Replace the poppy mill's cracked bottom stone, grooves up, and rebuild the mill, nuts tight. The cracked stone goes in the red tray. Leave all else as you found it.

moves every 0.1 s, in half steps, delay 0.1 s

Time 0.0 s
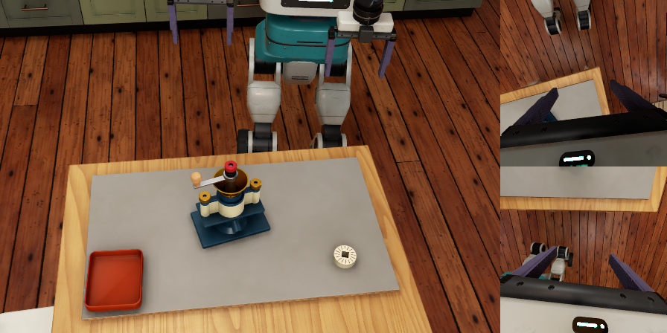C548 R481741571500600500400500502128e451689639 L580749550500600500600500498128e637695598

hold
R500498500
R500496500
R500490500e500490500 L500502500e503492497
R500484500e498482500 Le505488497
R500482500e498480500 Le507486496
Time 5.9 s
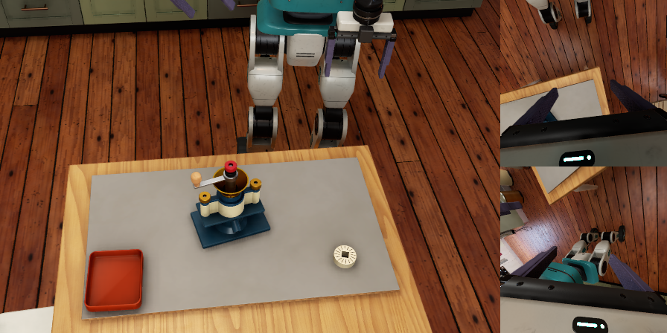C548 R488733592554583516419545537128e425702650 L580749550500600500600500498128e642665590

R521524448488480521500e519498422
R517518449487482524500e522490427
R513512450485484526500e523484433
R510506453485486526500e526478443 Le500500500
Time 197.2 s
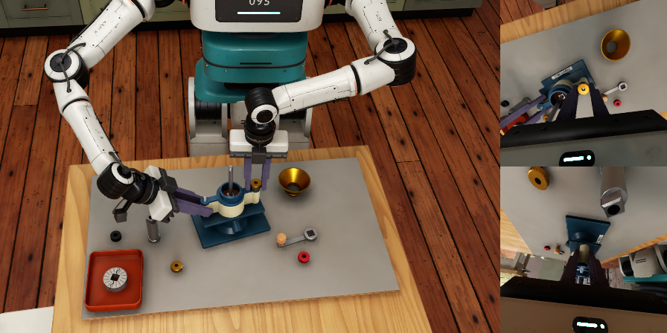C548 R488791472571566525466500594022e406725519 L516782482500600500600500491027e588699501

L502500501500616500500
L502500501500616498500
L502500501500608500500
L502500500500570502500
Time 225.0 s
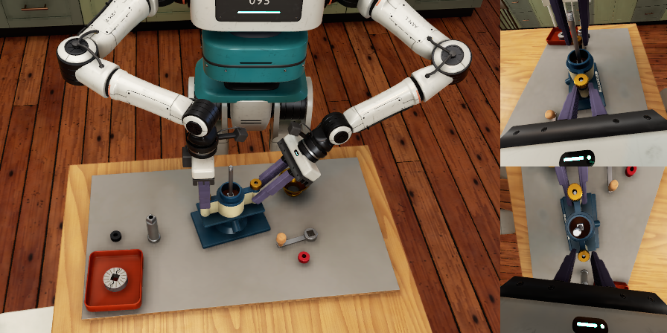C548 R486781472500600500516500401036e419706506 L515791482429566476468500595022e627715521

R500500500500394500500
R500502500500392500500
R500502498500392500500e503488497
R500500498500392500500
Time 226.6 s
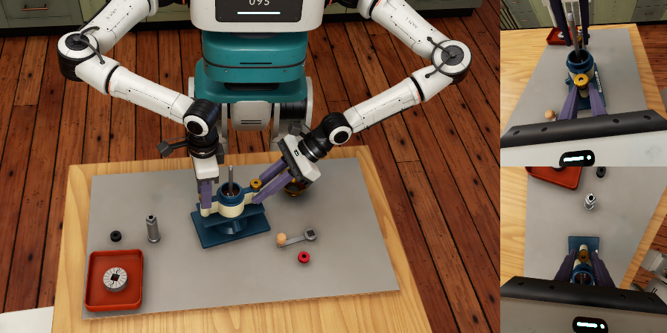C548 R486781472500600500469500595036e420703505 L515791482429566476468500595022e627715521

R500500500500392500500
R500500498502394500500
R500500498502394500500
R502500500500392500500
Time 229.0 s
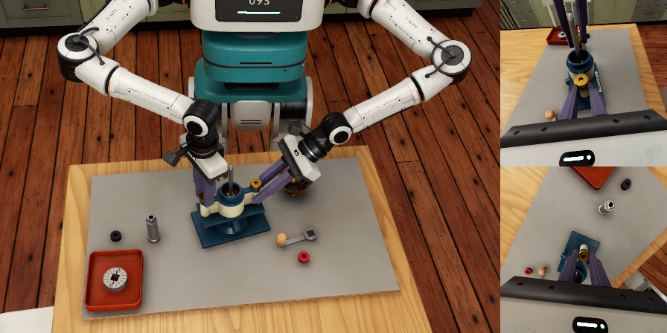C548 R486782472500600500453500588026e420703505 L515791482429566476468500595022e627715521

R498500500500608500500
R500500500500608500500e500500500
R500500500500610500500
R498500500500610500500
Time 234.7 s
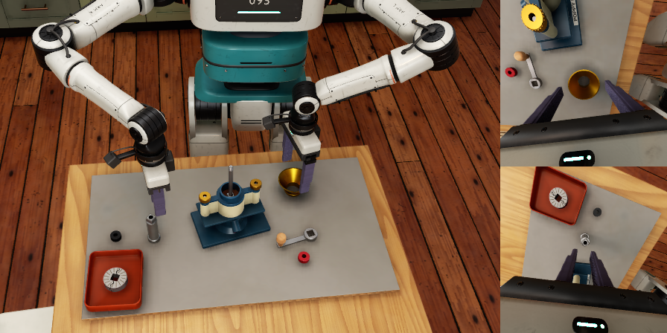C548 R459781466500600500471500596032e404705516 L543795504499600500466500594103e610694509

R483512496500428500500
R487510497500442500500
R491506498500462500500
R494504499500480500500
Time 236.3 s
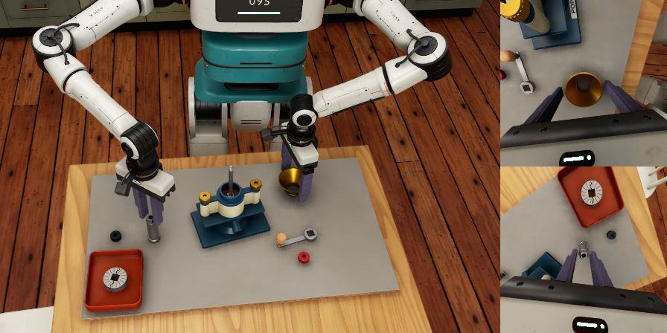C548 R454792464500600500415500552032e403708517 L543805504500600500466500594103e608700507

hold
R500500500500500500468 L500500500500500500460
R500500500 L500500500500500500460
L500500500500500500460
L500500500500500500460
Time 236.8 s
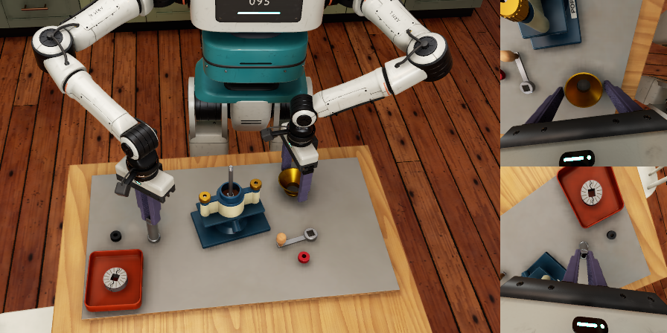C548 R454792464500600500415500552017e403708517 L543805504500600500466500594089e608700507

L500500500500500500490
L500500500500500500490
L500498500500500500490
R500494500 L500492500
R500484500 L500484500
R500472500 L500476500
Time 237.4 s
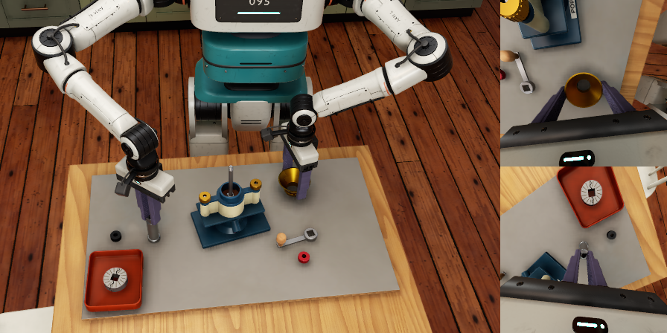C548 R454792464500600500415500552017e403708517 L543805504500600500466500594085e608700507

R502466500 L500468500
R502468500 L500470500
R500474500 L500480500
L500490500e500486500
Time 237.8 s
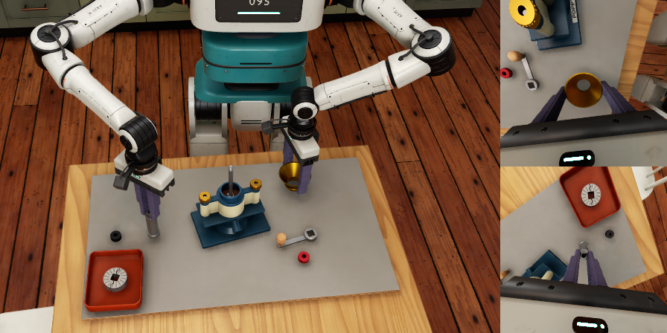C548 R454786464500600500415500552017e402706518 L543799504500600500466500594084e609696508

R500496500
hold
hold
L495490497
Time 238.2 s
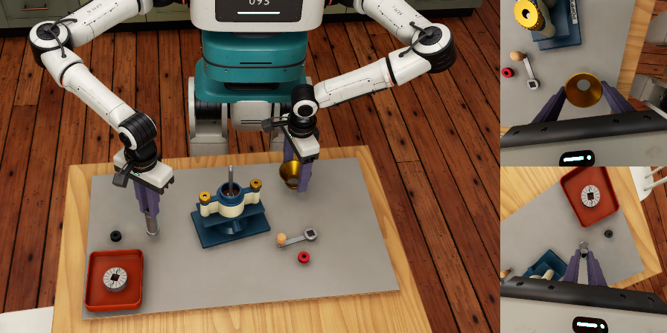C548 R454785464500600500415500552017e402705518 L543798504500600500466500594084e609695508

L488478493
L478460485
L468442477
L456426471
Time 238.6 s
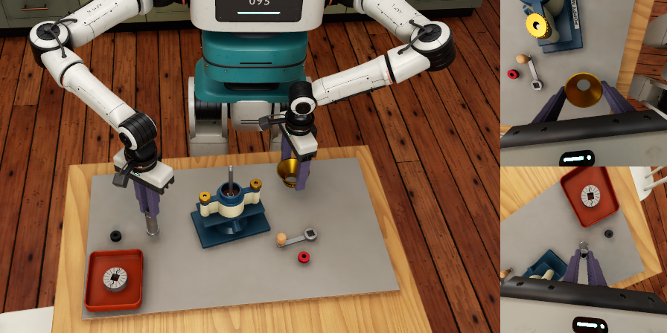C548 R454785464500600500415500552017e402705518 L540793502500600500466500594084e607692508

L449414467
L447410467
L449410467
L449410465e458458497
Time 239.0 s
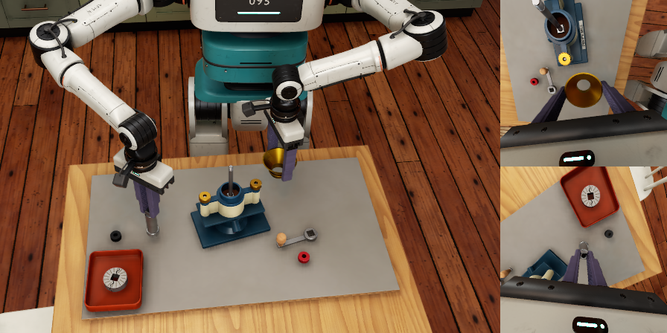C548 R454785464500600500415500552017e402705518 L530775495500600500466500594084e600684506

L449410465e455456500
L449412467
L452418468
L454434470
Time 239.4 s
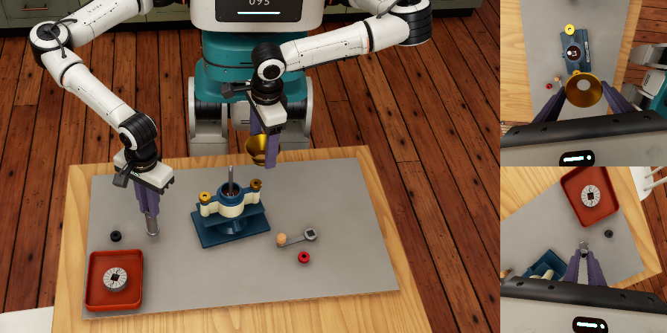C548 R454785464500600500415500552017e402705518 L518755487500600501466500594084e590676506

L454456472
L452484468
L449508467
L461518474
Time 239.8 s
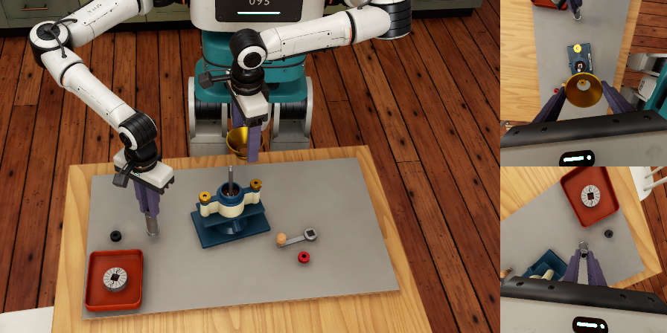C548 R454785464500600500415500552017e402705518 L507745481500600501466499594084e578673505

L478514485
L490506492
hold
hold
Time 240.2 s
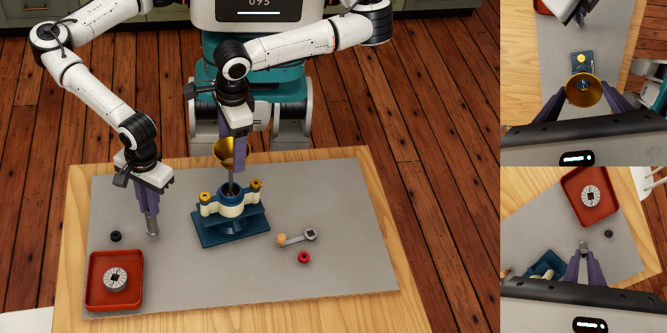C548 R454785464500600500415500552017e402705518 L501748477500600500466500594084e571676504

hold
L500508502
L500518502
L500524500
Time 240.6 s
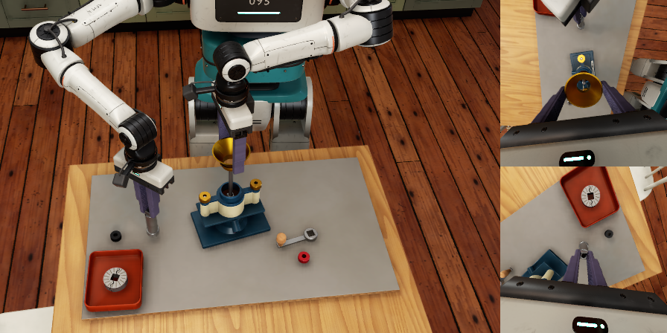C548 R454785464500600500415500552017e402705518 L501749477500600500466500594084e571676504

L500530500
L500548502
L499564502
L500568500
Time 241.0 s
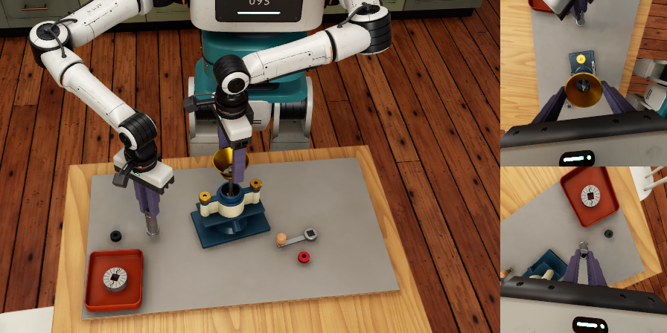C548 R454785464500600500415500552017e402705518 L501759477500600500466500594084e571680503

L500564500
L500548502499498502500
L500532500
L500522500500500500500
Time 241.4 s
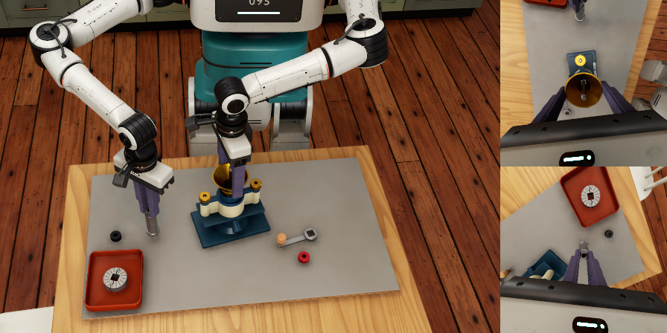C548 R454785464500600500415500552017e402705518 L501771477500600500466500594084e570687502

L500518500
hold
hold
hold
hold
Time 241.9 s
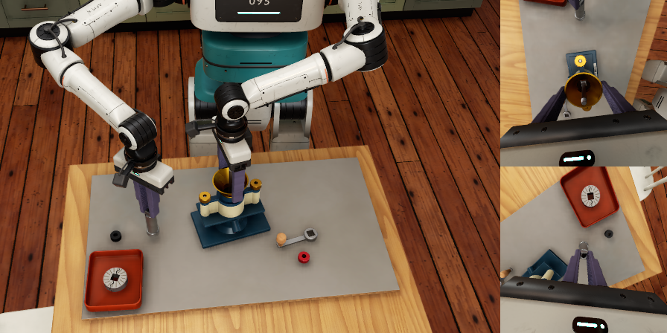C548 R454785464500600500415500552017e402705518 L501774477500600500466500594084e570689501

L500502500500500500519
hold
hold
hold
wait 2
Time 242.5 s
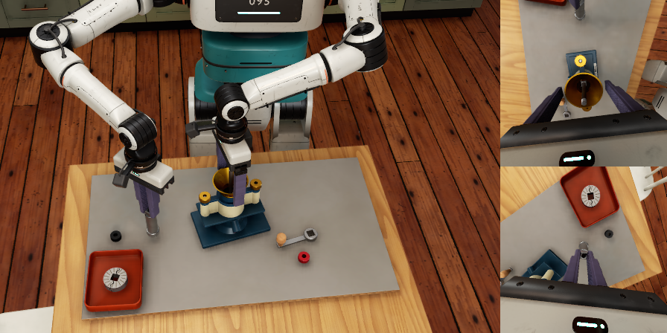C548 R454785464500600500415500552017e402705518 L501775477500600500466500594103e570690501

L500492502
L500482502
L502464500
L502444500
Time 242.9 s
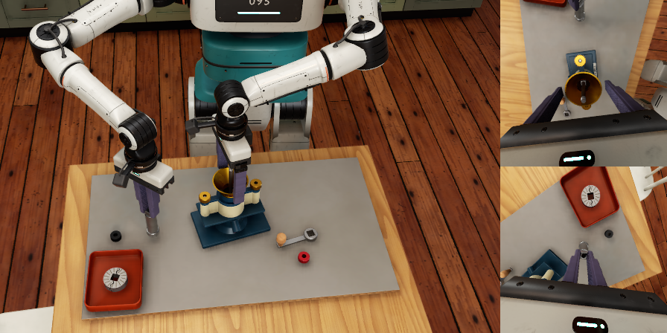C548 R454785464500600500415500552017e402705518 L501772477500600500466500594103e570689502

L500432500
L500428500
R504492501500498500500 L512436497500500500460e512462509
R509484502500496500500 L532452495500500500460
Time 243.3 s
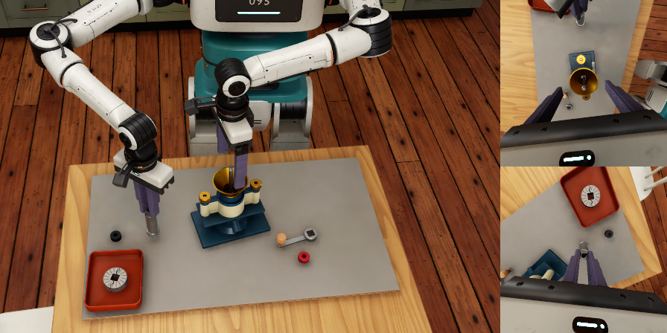C548 R454785464500600500415500552017e402705518 L501757477500600500466500594103e571682503

R520468506500490500500 L554476492500500500460
R533450509500482500500 L571506488
R546430512500476500500 L579538486
R555416514500472500500 L573566487
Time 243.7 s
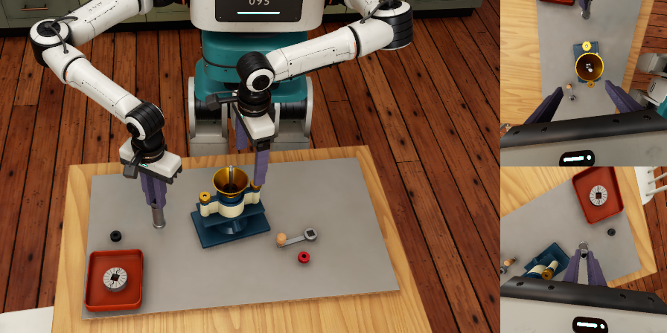C548 R459777466500600500410500543017e403703516 L514755474499600499466500594103e581678504

R559410517500470500500 L567584489
R559408517500468500500 L565588489500500500460
R561406517500468500500e538454477 L565588489500500500468
R561406517500468500500e540454478 L565588489
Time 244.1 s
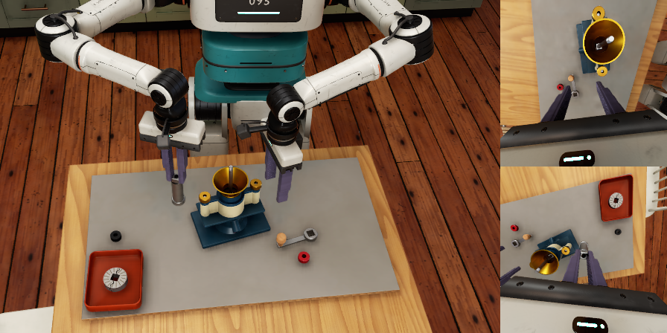C548 R472757469500600500402500520017e409696512 L529773471499600500466500594052e594686504

R561408517500468500500e545456479 L565590489
R559412517500470500500e547458481 L565588489
R557424516500470500500e544460486 L561582490
R553444514500472498500 L553572490
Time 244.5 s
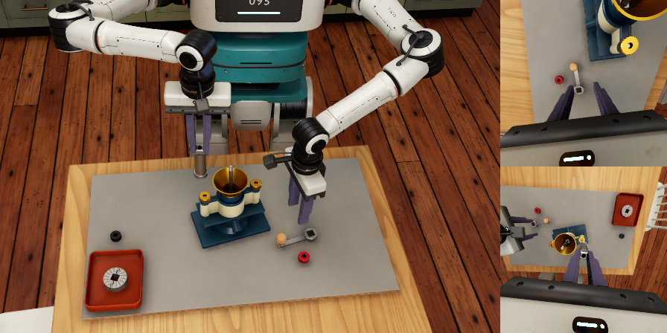C548 R486737473499600500400499496017e419686507 L544793469499600500466500594048e603696505

R553472514500472498500 L541556492
R557500516500472500500 L526534496
R551516515500476500500 L514518497
R533516509500484500500 L506506499
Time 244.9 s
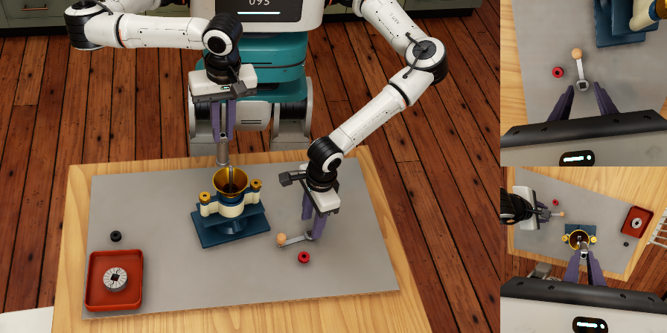C548 R498733476499600500403499475017e429682504 L552804467499600500466500594048e607703507

R515508505500492500500 L500500500
hold
hold
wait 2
R500504498500498500500 L500506500
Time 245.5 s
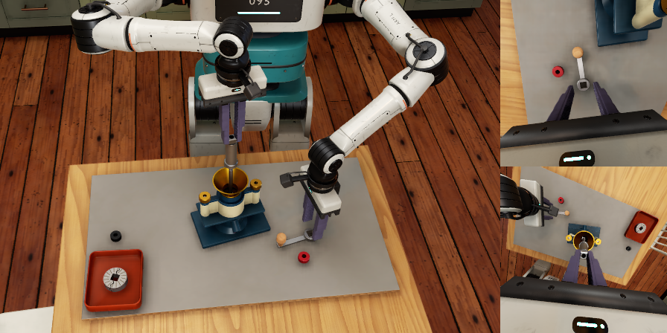C548 R501735477499600500405499469017e432683502 L552804467500600500466500594048e607703507

R500512498 L500516500500498500500
R498520499 L498526500
R498526500 L498530500
R500540500 L500524498
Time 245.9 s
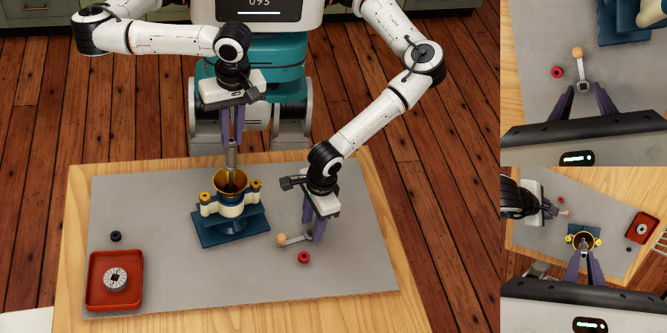C548 R501738477499600500405499468017e432684502 L552807467500600500465500594048e606705507

R502554501 L500516500500500500460
R500564500 L500510500500500500460
R500566500 L500502500500500500460
R500562500
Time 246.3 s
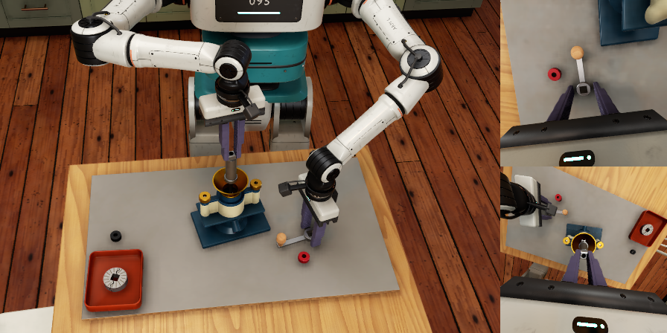C548 R501750477499600500405499468017e431690501 L552811467500600500465500594048e605708507

R500554500 L500500500500500500460
R498538500 L500500500500500500490
R498526500 L500500500500500500490
R500518500 L500500500500500500490
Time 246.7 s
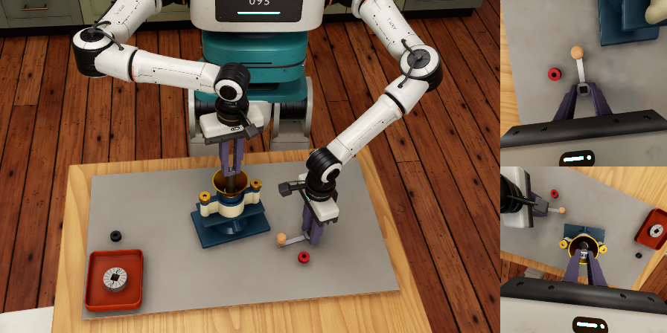C548 R501762477499600500405499468017e430697501 L552811467500600500465500594034e605708507

R500514500 L500498500
R500508500 L500492500e498488499
L500484500
L500476498
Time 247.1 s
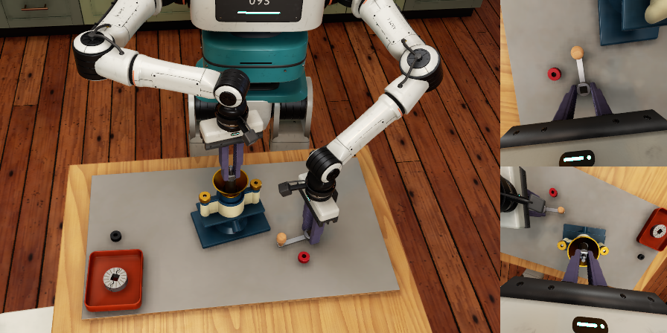C548 R501766477500600500405499468017e430698501 L552811467500600500465500594034e605707506

L500470500500500500500
L500472500
L500478500
L500488500
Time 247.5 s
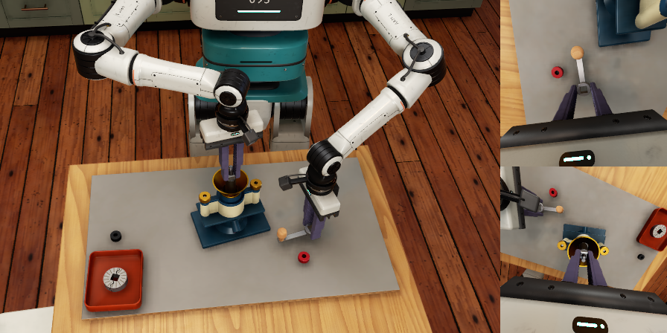C548 R501766477500600500405499468017e430698501 L552806467500600500465500594034e606703507

hold
hold
R500504500500498500514
hold
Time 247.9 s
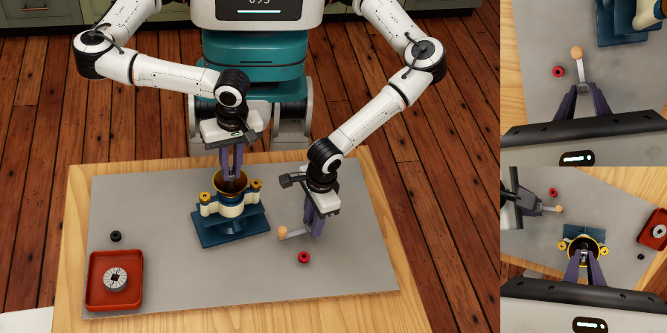C548 R501766477500600500405500468017e430698501 L552804467500600500465500594034e606703507

R500504500502500500500
hold
hold
hold
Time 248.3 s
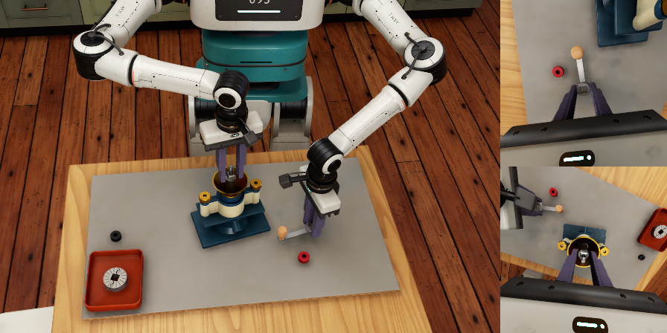C548 R501766477500600500405500468031e430698501 L552804467500600500465500594034e606703507

R500496502
R500486500
R500472500
R500452500
R500436500 L500496500
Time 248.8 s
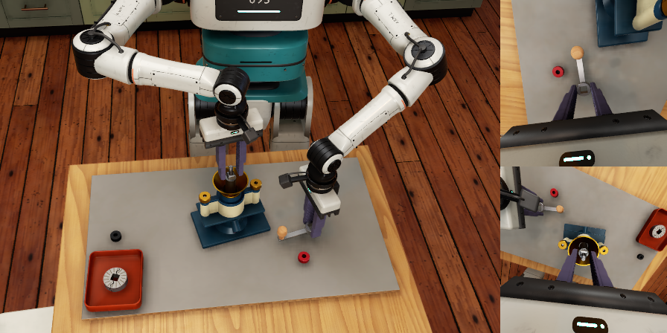C548 R501763477500600500405500468031e430697501 L552804467500600500465500594034e606703507

R498434500 L494486501
R492444500500502500509 L486472501
R474466496500506500500 L474446504
R453488492500510500500 L464422506
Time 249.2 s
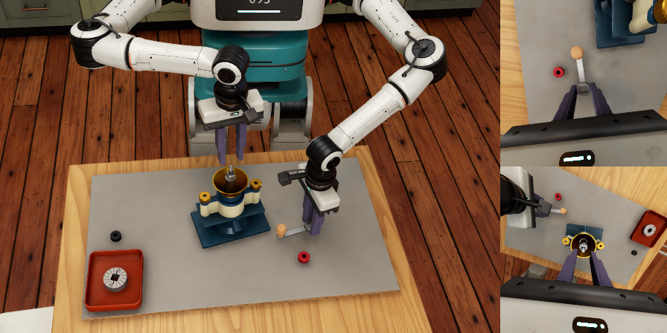C548 R501750477500600500405500468031e430690501 L551801467500600500465500594034e606701507

R427504488500516500500 L455406508
R410518484500522500500 L449396510500502500500
R406542483500522500500e430518537 L447392510
R410564484500520500500e439524537 L446392508e469446499
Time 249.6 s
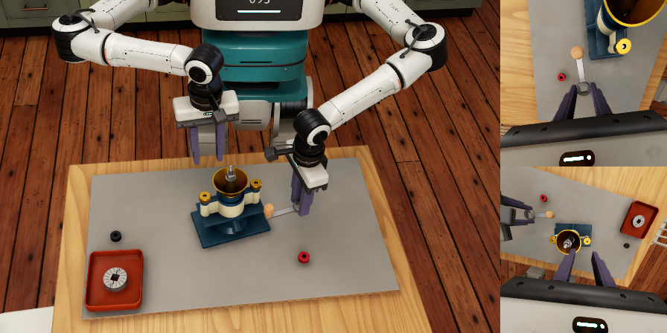C548 R486750474500600500402500480040e418691506 L541781469500600500465500594034e603691506

R416576484500520502500 L441398512e459444499
R421582486500520502500 L431406512500502502500e450452497
R421584486500518500500 L413430514e435468493
R420582484500518500500 L397456518e415480489
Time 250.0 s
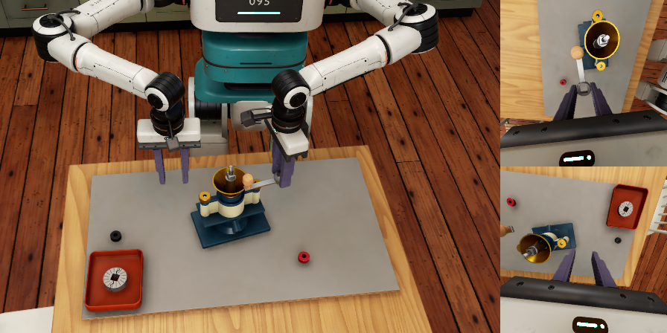C548 R467766471500600500400500496040e406698515 L528758472500600500466500594034e594680506

R421584486498518500500 L398482520500502500500
R421582486498518500500 L409500515
R423582485500520500500 L437508511
R425580485500518500500 L463506507
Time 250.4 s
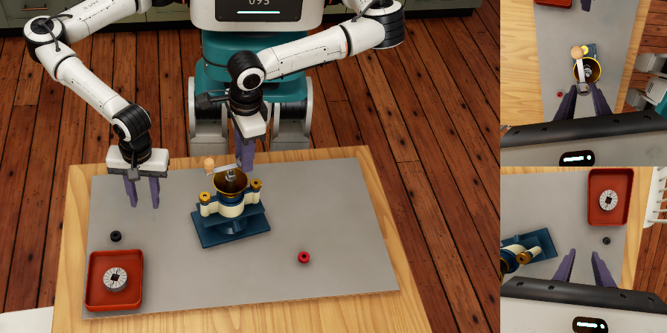C548 R449785468500600500400500510040e398705522 L506753476501600500467500594034e575678504

R431572487499516502500 L482502502
R440562489499514502500
R459542493498510500500
R476524495498506500500
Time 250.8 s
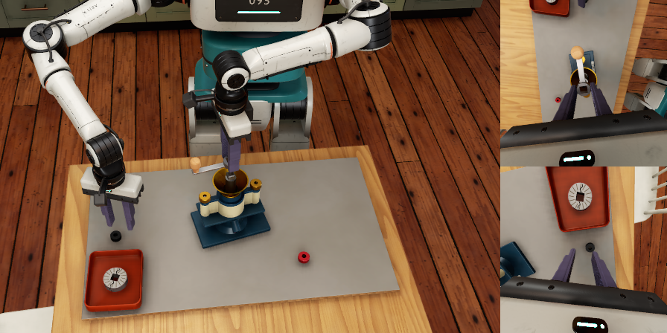C548 R433801465500600501403500522040e396711526 L501754477500600500467500594034e570679504

R489510496
hold
hold
hold
hold
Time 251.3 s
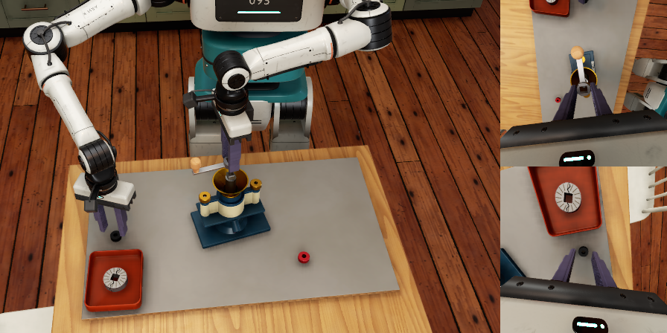C548 R430804464500600500403500525040e395712526 L501754477500600500467500594034e571679504

R500506502 L500506500
R500514502 L500512502
R502524501 L499518502
R502526500 L500520500
R500522500 L500526500
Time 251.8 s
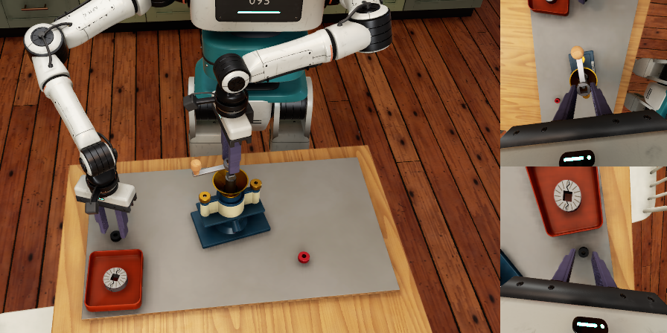C548 R430807465500600500403500525040e396713526 L501757477500600500467500594034e571680503

R498516500500500500460 L500530500
R500508500 L498528500
R500502500 L498520500
L500516500
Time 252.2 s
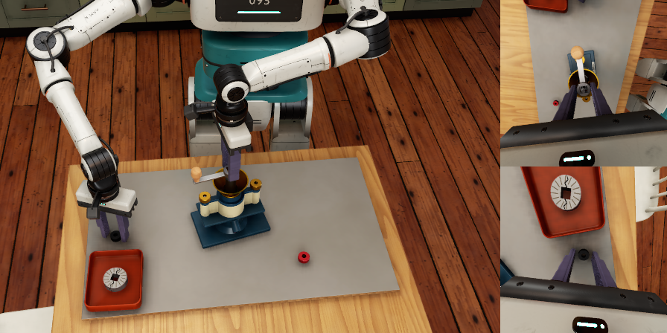C548 R430811464500600500403500525040e397715525 L501763477500600500467500594034e570683503

L500514500
L500508500
hold
hold
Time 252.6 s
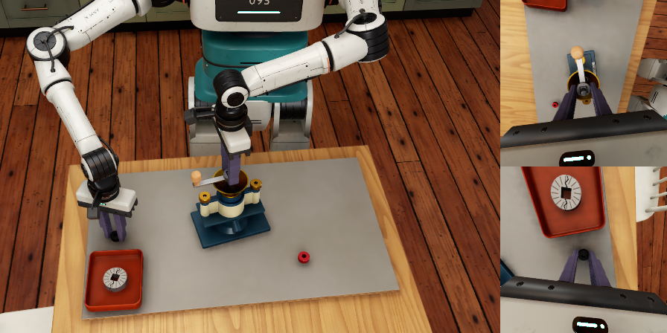C548 R430811464500600500403500525025e397715525 L501766477500600500467500594034e570684502

hold
R500494500
R500486500
R500474500
R500468500
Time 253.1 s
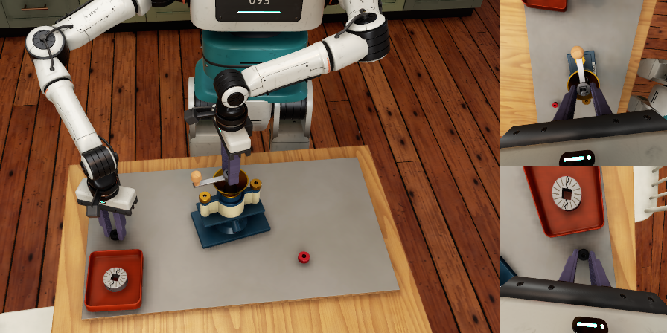C548 R430810465500600500403500525025e396714526 L501766477500600500467500594034e570684502

R500474500
R502482500
R502490500
hold
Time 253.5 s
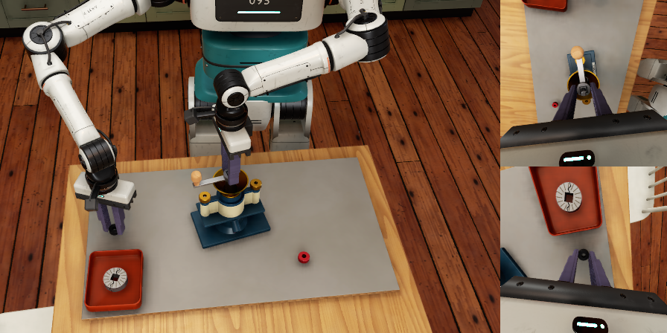C548 R430804464500600500403500525025e395712527 L501766477500600500467500594034e570684502

hold
L500502500500500500514
hold
hold
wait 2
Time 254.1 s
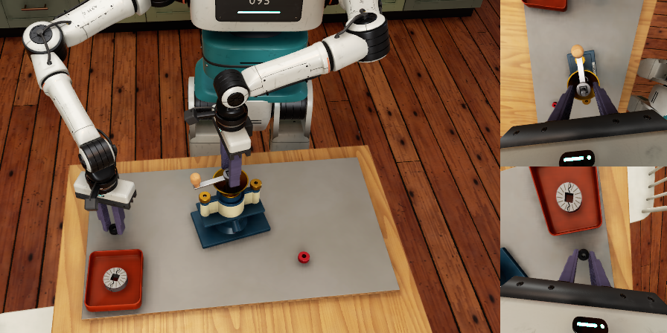C548 R430804465500600500403500525025e395712527 L501766477500600500467500594048e570684502

hold
R500498500 L500498498
R506490501 L500486498
R515478503500496500500 L500472500
R528456506500492500500 L502452500
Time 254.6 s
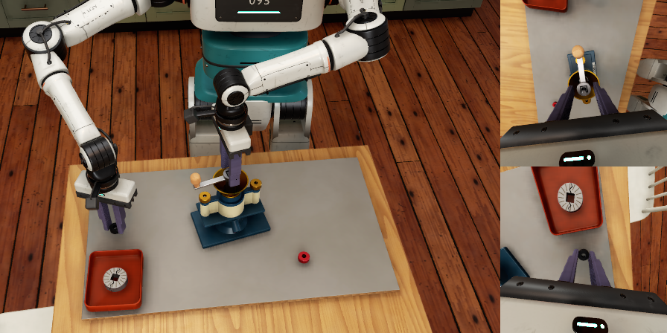C548 R431802465500600500403500525025e395712527 L501764477500600500467500594048e570684502

R541436507500490500500 L506438499500496500493
R553420508502488500500 L513446493500482500500
R562410510502484500500e512464481 L525468486500464500500
R562406512502484500500 L540486476500444500500
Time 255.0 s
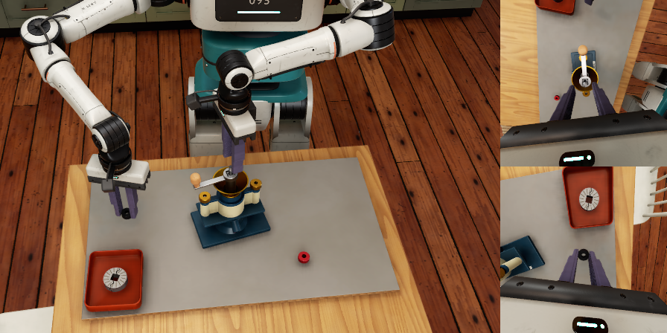C548 R441787466500600500401500516025e395708525 L503753476500600500458500591041e572678504

R562406512500484500500 L552500469500430500500
R564406510500484500500 L556524467500422500500
R564406510502484500500 L554550467500420500500e529508500
R564412512502484500500 L556570467500418500500
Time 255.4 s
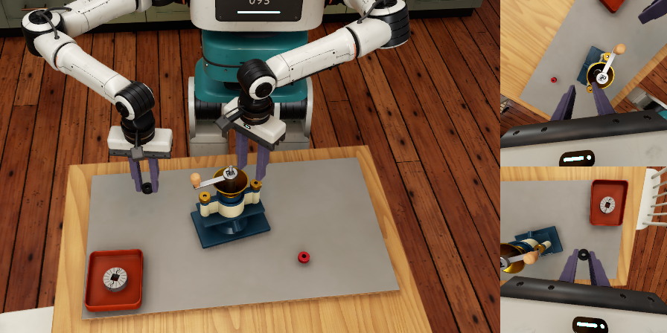C548 R454768469500600499400500505025e399700521 L513754470499600500421500562041e579677504

R569422513502482500500 L556580467500416500500
R583446514502480500500e545472465 L558586468500414500500
R596474517500478500500e556478460 L558586466500414500500
R605496519500476500500e564490458 L557586464500414500500
